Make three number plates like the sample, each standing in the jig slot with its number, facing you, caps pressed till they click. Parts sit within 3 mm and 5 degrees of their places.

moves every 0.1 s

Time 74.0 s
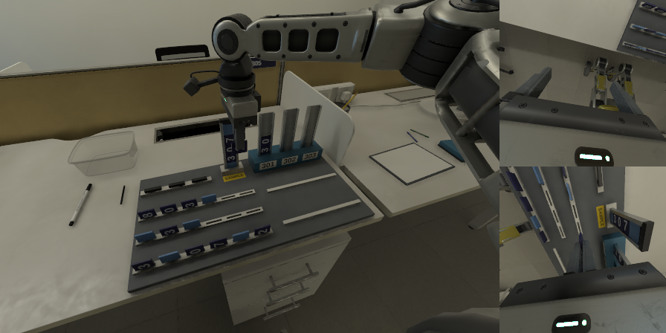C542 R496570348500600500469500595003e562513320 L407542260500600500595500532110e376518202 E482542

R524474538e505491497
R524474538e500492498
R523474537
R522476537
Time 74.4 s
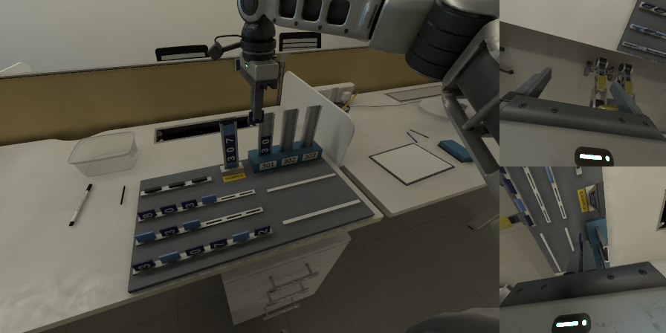C542 R506559364500600500469500595003e562511319 L407542260500600500595500532110e376518202 E482542

R519487533
R515499528
R511508522
R507510515
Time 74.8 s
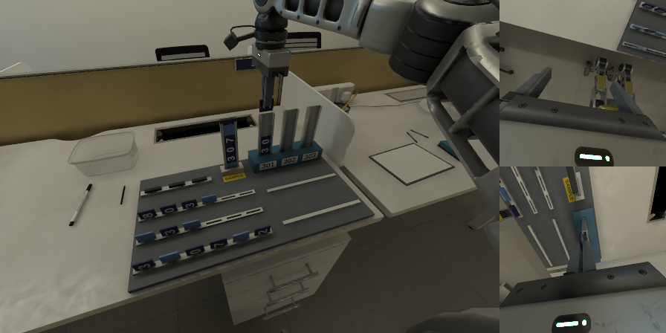C542 R512559375500600500469500595003e558512320 L407542260500600500595500532110e376518202 E482542

R503507508
hold
hold
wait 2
R500502500
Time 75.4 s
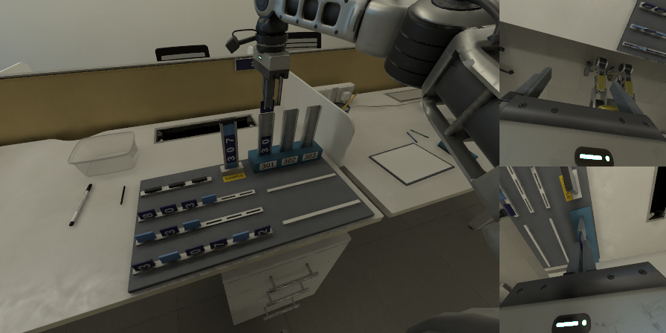C542 R512560376500600500469500595003e557513320 L407542260500600500595500532110e376518202 E482542

R500504500
R500505500
R500505500
R500505500
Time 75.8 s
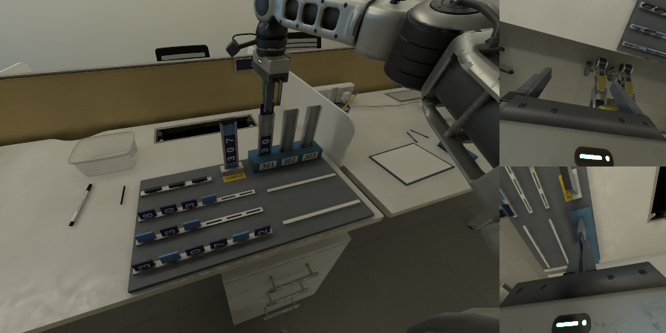C542 R512562376500600500469500595003e557514320 L407542260500600500595500532110e376518202 E482542

R500505500
R500505500
R500506500
R500505500
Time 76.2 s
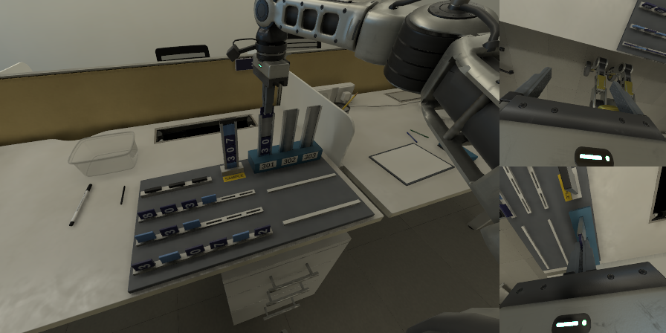C542 R512565376500600500469500595003e558515321 L407542260500600500595500532110e376518202 E482542

hold
hold
hold
R500500500500500500515
hold
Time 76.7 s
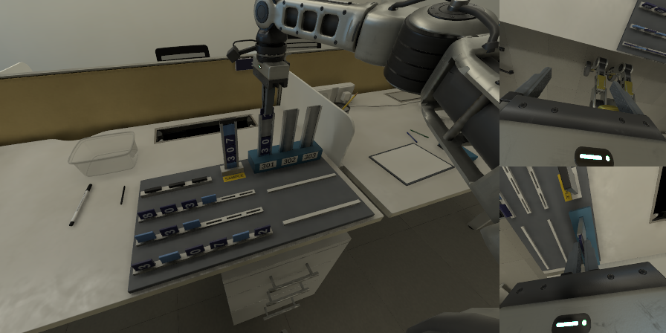C542 R512565376500600500469500595018e558515321 L407542260500600500595500532110e376518202 E482542

hold
hold
hold
hold
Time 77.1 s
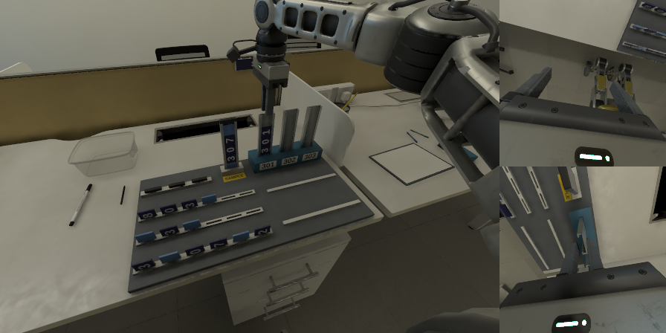C542 R512565376500600500469500595018e558515321 L407542260500600500595500532110e376518202 E482542

R499493494
R497488485e510490497
R492491472e517488495
R485501461e518493496
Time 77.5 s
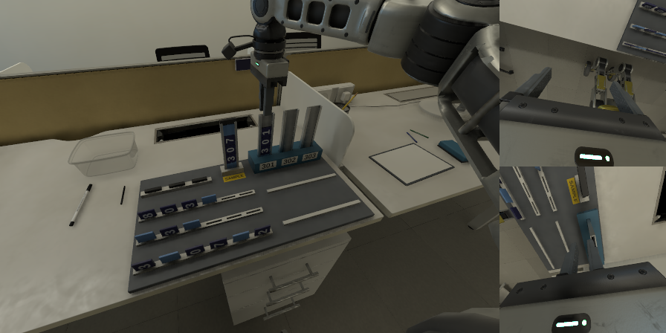C542 R510562368500600501469499595018e562512320 L407542260500600500595500532110e376518202 E482542

R479513459e512499498
R474522462e501503501
R471530468
R468534474
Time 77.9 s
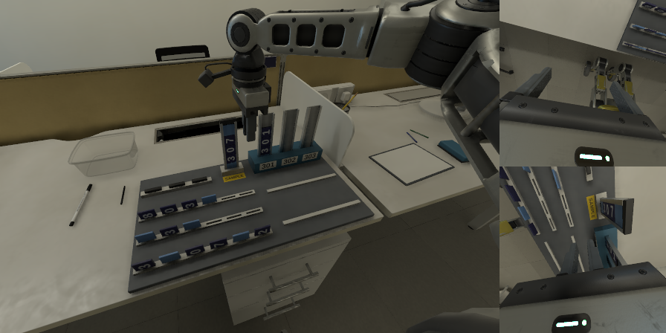C542 R498572352500600500469500595018e564513320 L407542260500600500595500532110e376518202 E482542

R468536478
R468537478
R468537477e475515504
R468537477e474513502
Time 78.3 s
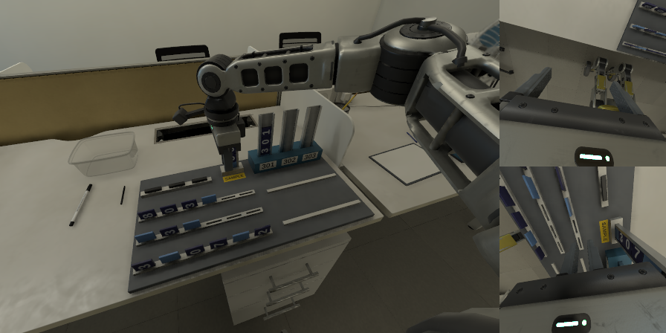C542 R485588343500600500469500595018e554520322 L407542260500600500595500532110e376518202 E482542

R470535479
R473531481
R479524485
R485516490
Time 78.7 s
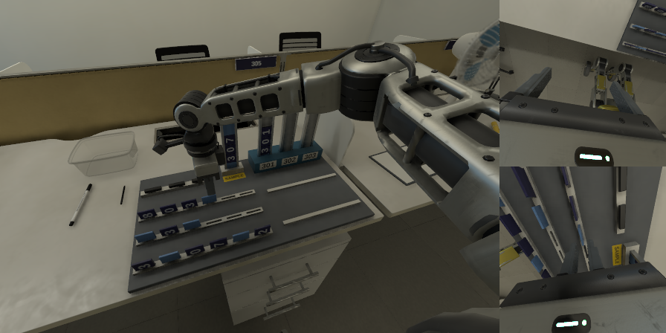C542 R474600335500600500469500595018e544526322 L407542260500600500595500532110e376518202 E482542

R493508496
hold
R500500500
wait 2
R500506500
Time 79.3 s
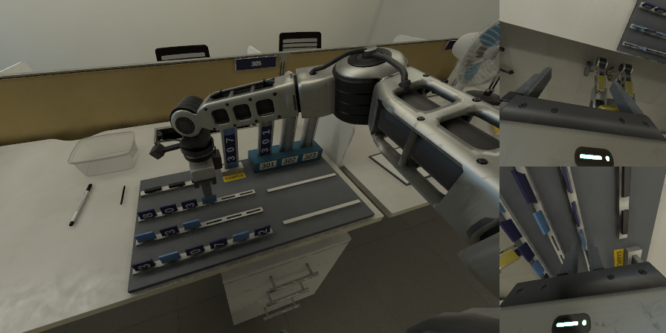C542 R473601334500600500469500595018e542527322 L407542260500600500595500532110e376518202 E482542

R500513500
R500516500
R500514500
R501508500
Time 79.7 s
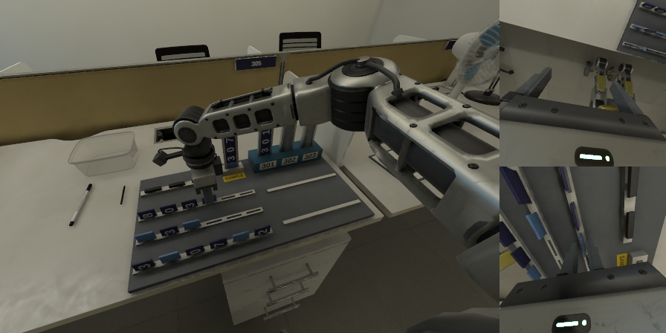C542 R473606334500600500469500595018e541530322 L407542260500600500595500532110e376518202 E482542

hold
R500500500
R500500500500500500482
hold
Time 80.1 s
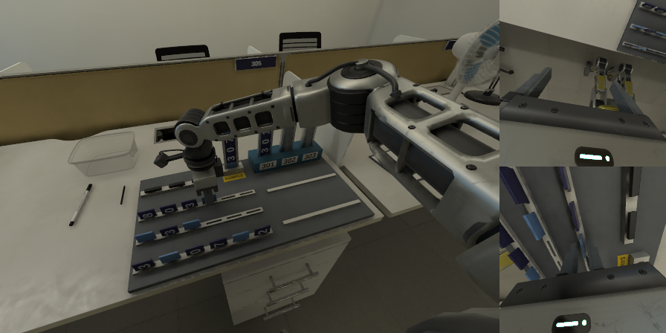C542 R473607334500600500469500595013e541531322 L407542260500600500595500532110e376518202 E482542

hold
hold
hold
hold
R500490500e500493500
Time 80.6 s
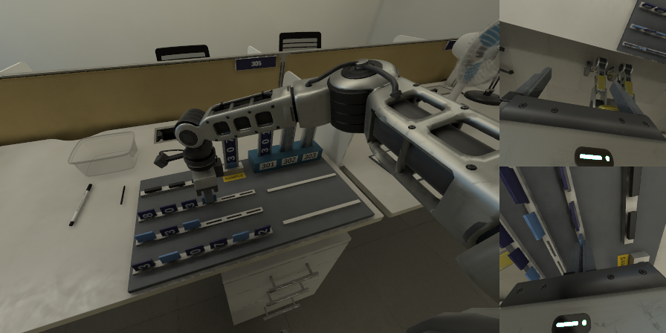C542 R473607334500600500469500595003e541531322 L407542260500600500595500532110e376518202 E482542

R500479500e502487500
R502465502e505481500
R506457506e510476499
R514456514
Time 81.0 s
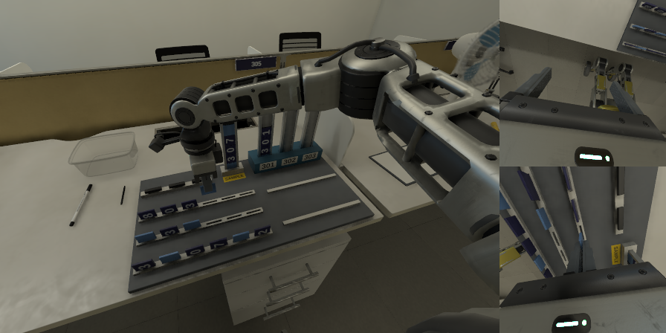C542 R475594336500600500469500595003e544523322 L407543260500600500595500532110e376518202 E482542

R522461522
R529465528
R531467530
R531469530
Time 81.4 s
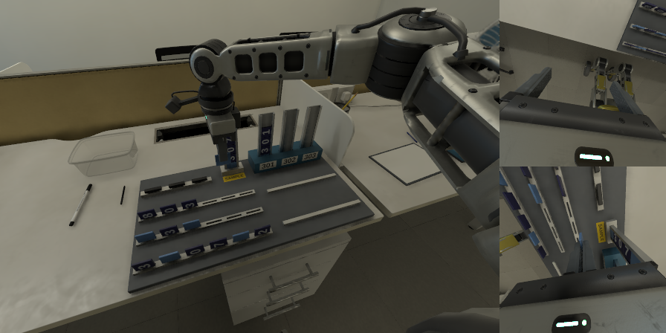C542 R486578346500600500469500595003e553517321 L407542260500600500595500532110e376518202 E482542

R531469531e516488497
R531469531e513487496
R531469530e510490497
R531470530e507491497
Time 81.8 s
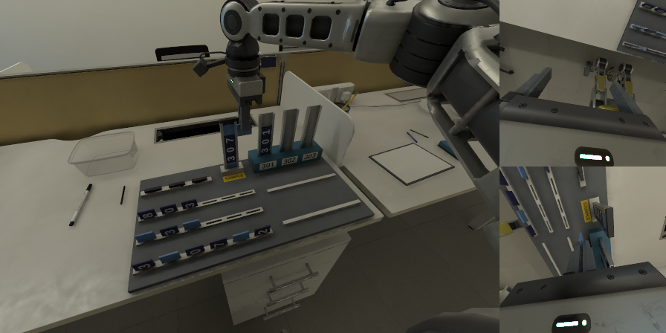C542 R497567358500600500469500595003e559512320 L407542260500600500595500532110e376518202 E482542

R530472530e503491497
R526482529
R521495527
R514505522
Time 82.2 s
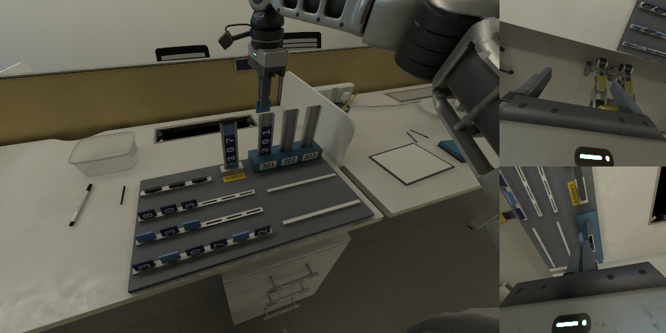C542 R510557372500600500469500595003e559511320 L407542260500600500595500532110e376518202 E482542

R508510515
R504508508
hold
hold
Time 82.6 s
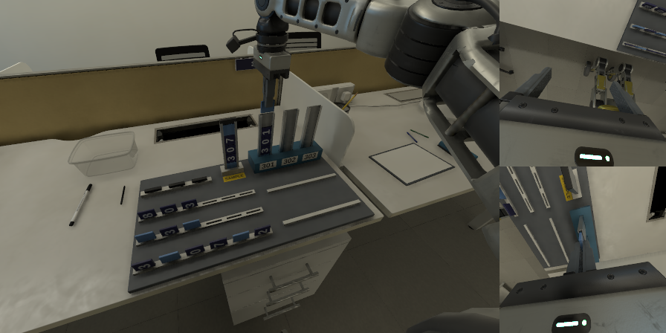C542 R512560376500600500469500595003e557513320 L407542260500600500595500532110e376518202 E482542

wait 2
R500501500
R499503500
R499505500
R500506500
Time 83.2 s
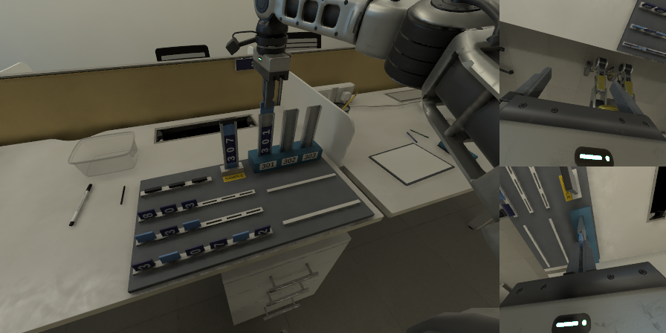C542 R512561376500600500469500595003e557514320 L407542260500600500595500532110e376518202 E482542

R501506500
R500505500
R499505500
R499505500
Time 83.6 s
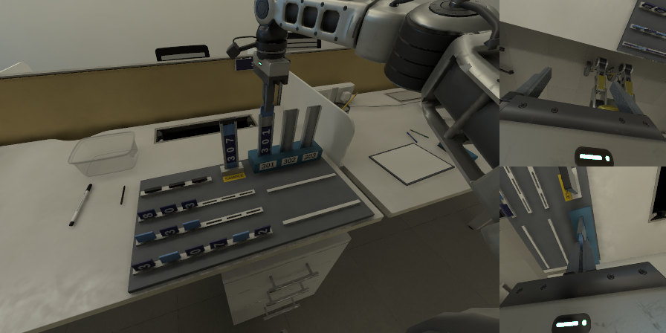C542 R512563376500600500469500595003e558515321 L407542260500600500595500532110e376518202 E482542

R500504500
hold
hold
hold
R500500500500500500515
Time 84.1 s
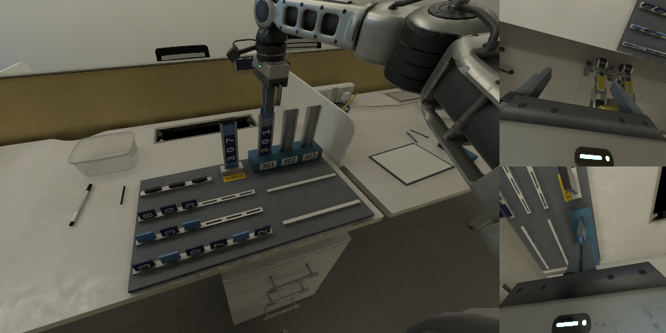C542 R512564376500600500469500595003e558515321 L407542260500600500595500532110e376518202 E482542

hold
hold
hold
hold
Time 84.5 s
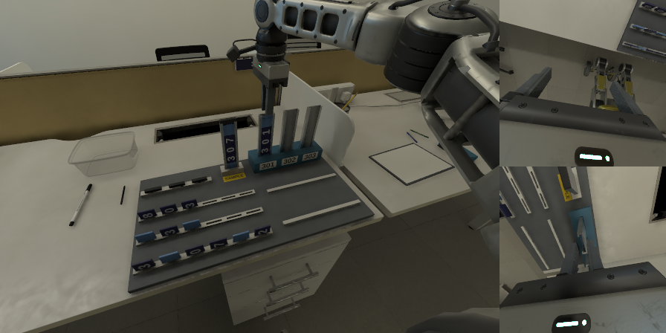C542 R512565376500600500469500595018e558515321 L407542260500600500595500532110e376518202 E482542

hold
R499493494
R498488486
R492491473e516489496
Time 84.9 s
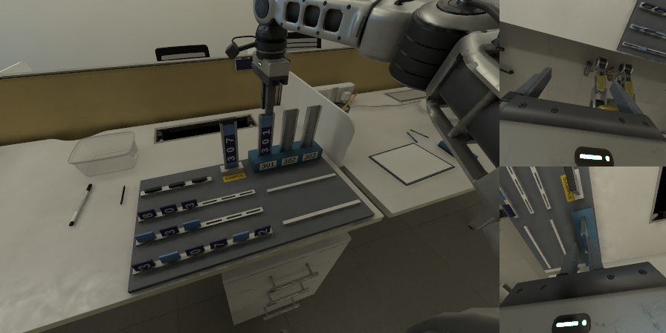C542 R512562373500600500469500595018e560514320 L407542260500600500595500532110e376518202 E482542

R487500462e520492495
R485510456e519497496
R486518455e516501497
R488524456
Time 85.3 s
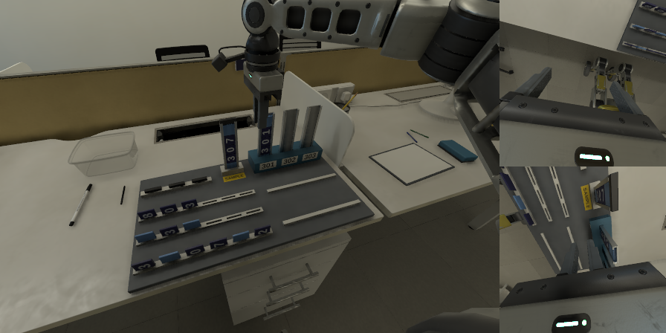C542 R506565356500600501469499595018e568512319 L407542260500600500595500532110e376518202 E482542

R490528457
R491531458
R491532458
R491531459e500507502
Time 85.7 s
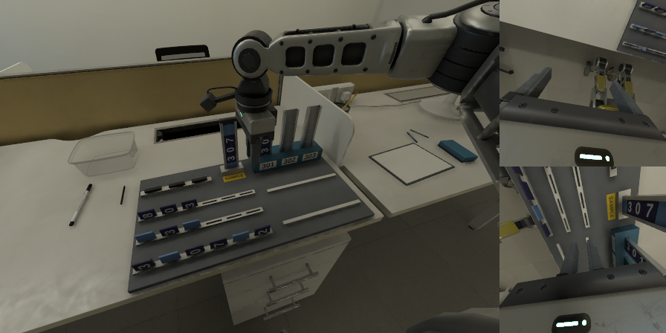C542 R502578338500600501469499595018e571515319 L407542260500600500595500532110e376518202 E482542

R491531459e498506502
R491531459e494507503
R491531459
R491529461
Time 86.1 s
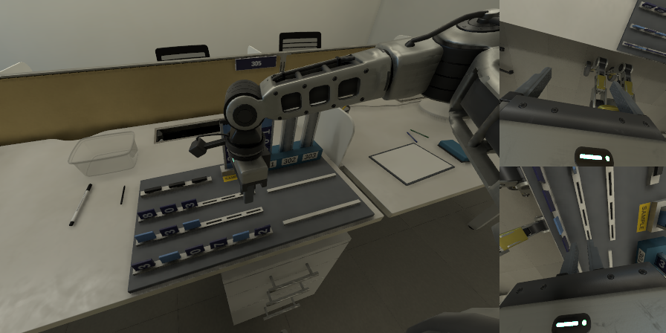C542 R498591320500600500469500595018e568519320 L407542260500600500595500532110e376518202 E482542

R492526465
R494520473
R497514482
R498507491
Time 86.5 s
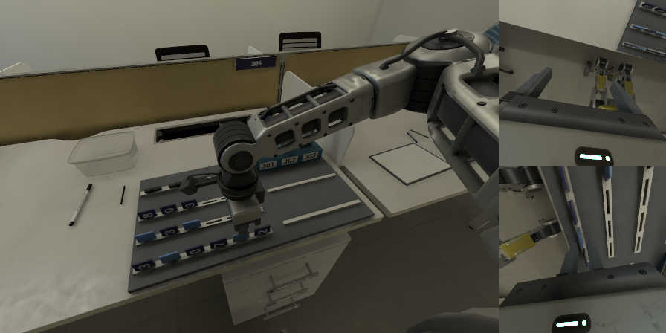C542 R496600309500600500469500595018e563523322 L407542260500600500595500532110e376518202 E482542

hold
hold
hold
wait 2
R500507501
